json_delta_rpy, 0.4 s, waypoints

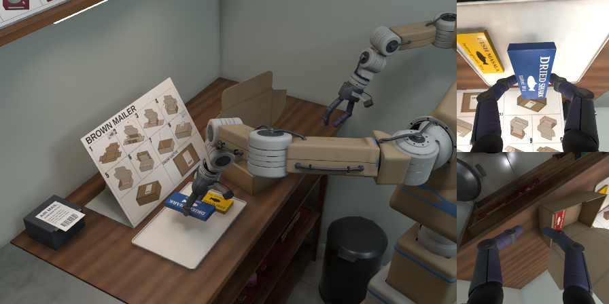R 476 -86 140, 21 42 -89, 14 88 45, 34, tips 0 -25 146, 0 25 147. L 525 471 81, 35 12 -93, -30 95 0, 50, tips 0 34 146, 0 -32 146. Base. Camera -350 1149 1058, 59 -55 -58, -68 -73 0

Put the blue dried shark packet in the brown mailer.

{"right": {"position": {"x": -0.1, "y": -0.9, "z": 0.4}, "rotation": {"roll": 0.7, "pitch": 0.0, "yaw": -0.6}, "thumb": {"thumb_x": 0.0, "thumb_y": -0.2, "thumb_z": 0.0}, "index": {"index_x": 0.0, "index_y": 0.4, "index_z": 0.1}}, "left": {"position": {"x": 9.4, "y": -63.3, "z": 20.0}, "rotation": {"roll": -0.2, "pitch": -0.2, "yaw": -0.3}, "grip": 0.28, "thumb": {"thumb_x": 0.0, "thumb_y": -24.1, "thumb_z": -7.1}, "index": {"index_x": 0.0, "index_y": 34.1, "index_z": -12.0}}, "base": {"forward": 0.7, "left": 0.8, "turn_left": 0.0}}
